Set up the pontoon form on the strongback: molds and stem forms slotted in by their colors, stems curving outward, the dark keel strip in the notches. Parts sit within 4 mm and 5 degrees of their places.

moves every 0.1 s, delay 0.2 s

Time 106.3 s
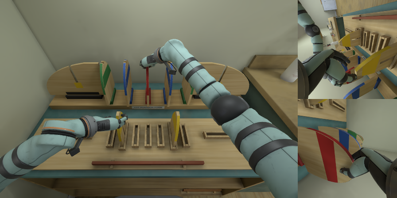C548 R496595394495571570401504490007t515529604i519548607m504547606e553572303 L465604321500560580400500501036t513485604i518436605m503436605e382599254 E500542

hold
hold
Rt502516494i499490497m500493497
Rt500506498i500497499m500498499
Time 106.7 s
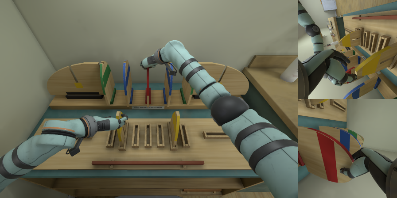C548 R496595394495571570401503490007t515528604i519548607m504547606e553572304 L465604322500560580400499501036t513485604i518436605m503436605e382599254 E500542

Rt500499500i500501500m500501500
Rt500499500m500501500
Rt500499500i500502500m500502500
R501498499t500498500i500502500m500502500
Rt500495500i500508500m500506500
Rt499490500i499512499m500511500
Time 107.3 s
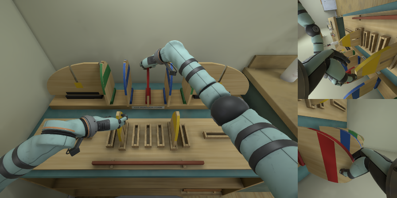C548 R496596394495571570401504490011t514526604i519550607m504549606e553572304 L465604322500560580400500501036t513485604i518436605m503436605e382599254 E500542

Rt499488500i499513498m500512499
R501496497t499493500i499508498m499509499
R502488495
R503479491
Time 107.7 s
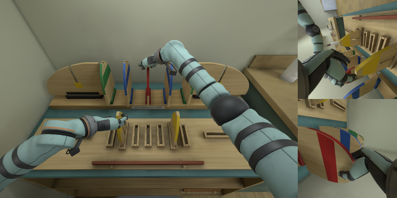C548 R496595394495571570401504490035t513515604i518563605m504561605e553572304 L465604322500560580400500501036t513485604i518436605m503436605e382599254 E500542

R505473482501500501500
R509473473i500499500
R516487462502501501500
R520502454503502501500
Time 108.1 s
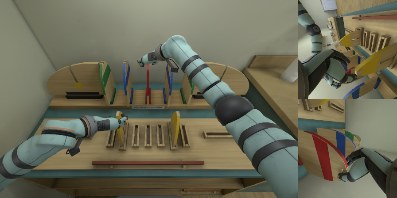C548 R497587389495571571401503490037t513515604i518564605m503563605e561574303 L465604322500560580400500501036t513485604i518436605m503436605e383599254 E500542

R522510451503502501500
R523512450502502501500
R522512450502502501500
R522513450502502501500e530527468
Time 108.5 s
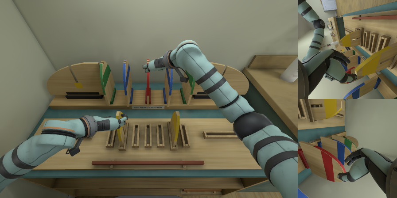C548 R505587370497567574400503493037t513515604i518563605m503563605e578588293 L465604322500560580400500501036t513485604i518436605m503436605e382599254 E500542

R522514451502502501500e527526465
R522516452502501500500e526524462
R521517452502501501500
R521517453502502501500
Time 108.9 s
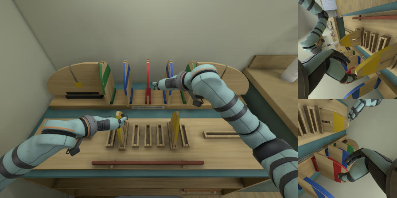C548 R515593349498564577400501496036t513515604i518563605m503563605e590599277 L465604322500560580400500501036t513485604i518436605m503436605e382599254 E500542

R520517455502502500500
R518516459502502500500e517515453
R514512469e511512461
R509508479501501501500e507506473
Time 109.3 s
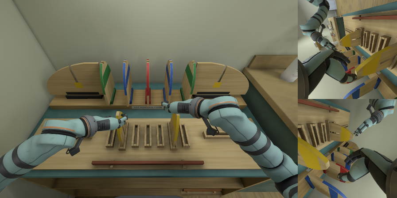C548 R523601329500561579400501499036t513515604i518563605m503563605e599607257 L465604322500560580400499501036t513485604i518436605m503436605e382599254 E500542

R504504489e504503486
hold
hold
hold
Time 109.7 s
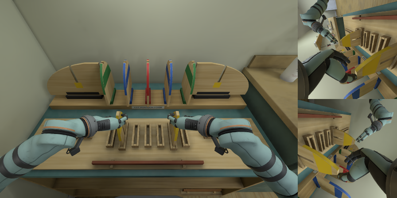C547 R526604322500560580400500500036t513515604i518563605m503563605e601609250 L465604322500560580400499501036t513485604i518436605m503436605e382599255 E500542

hold
hold
hold
hold
hold
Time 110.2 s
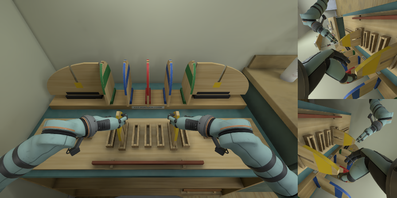C548 R526604322500560580400500500036t513515604i518563605m503563605e601609250 L465604322500560580400499501036t513485604i518436605m503436605e382599255 E500542

R500511501t500505500i500496500m500496500 L501511501t500494500i500504500m500505500
R500524502 L501523502500500499500
R499531503500500499500t500505500i500496500m500496500 L500531503i500504500m500505500
R499533503t500504500i500496500m500496500 L500533503t500496500i500504500m500505500
R500527502t500504500m500496500e494508487 L501527502t500496500i500504500m500505500
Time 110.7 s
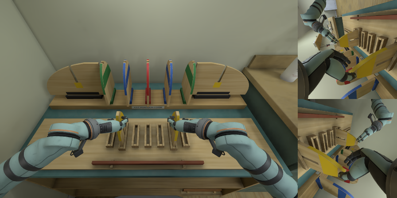C548 R526613323500560580400500500028t513519604i518560605m503560605e600611246 L466613323501560580400500501027t513480604i518440605m503441605e384602250 E500542

R500517501t500504500i500496500m500496500e495505491 L501517501t500496500i500504500m500505500
R500508500t500504500i500496500m500496500e497502497 L500508500t500496500i500504500m500506500
Rt500504500m500496500 Lt500496500i500504500m500506500
Rt499504500i500496500m500496500 L500499499t500496500i500504500m500506500
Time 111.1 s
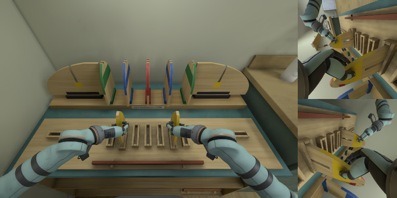C548 R526622324500560580400500500019t513523605i518555605m503555605e598614241 L466622324501560580400500501017t513476605i518445605m503447606e385605247 E500542

Rt499504500i500496500m500496500 Lt500496500i500504500m500506500
Rt500505500i500496500m500496500 Lt499500500i500504501m500502500
Rt500505500i500496500m500495500 Li500504500m501500499
Rt500500499i500496500m500500501 Li500505500
